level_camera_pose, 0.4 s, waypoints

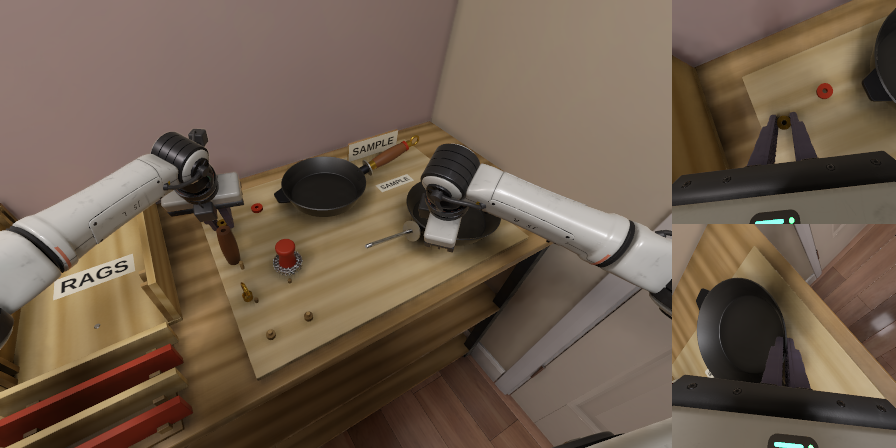R 226 501 438, 28 90 33, -33 41 -85, 5. L -249 511 494, -9 92 39, 97 0 24, 21. Head -16 46. Camera 540, 0 72 69, 100 0 0
R557625359528590533467541415005 L438628374491592539597500524021 E500500

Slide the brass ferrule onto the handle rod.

R557625360528591531466540415000 L448609368510593535583472548000 E501500
